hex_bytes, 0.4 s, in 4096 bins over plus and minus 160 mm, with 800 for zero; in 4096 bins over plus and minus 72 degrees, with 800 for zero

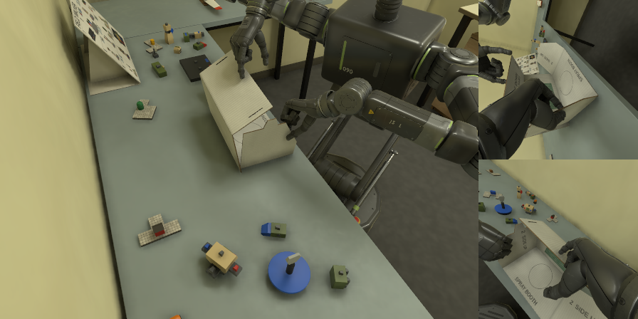R 42 487 793, 20 96 -19, -72 1 -69, 56, tips 15 -2 124, 16 95 125, 6 44 74, -10 40 66, -22 39 60. L 138 608 647, -49 84 -21, 40 0 -92, 0, tips 15 -35 123, 17 -47 123, 6 -45 63, -10 -43 56, -22 -42 51. Base. Camera 714, 0 74 67, 100 0 0

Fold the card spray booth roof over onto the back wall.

80F7DC81B8008008006AE8008008007F980D808800800800800800800800800800800800800800800800FFF8008008007FE810800800800800800800800800800800800800800
